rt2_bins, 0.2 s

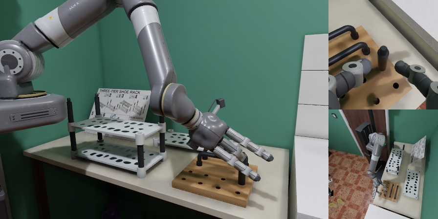R 498 -474 141, 71 -27 -65, -36 -93 0, 36, tips 0 -30 176, 30 125 157, 0 28 178, -30 125 157. Camera -94 -797 410, 67 71 -20, 72 -69 -2

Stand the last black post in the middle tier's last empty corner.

0 130 127 126 127 128 127 195 128 128 128 128 128 128 128 128 128 128 128 128
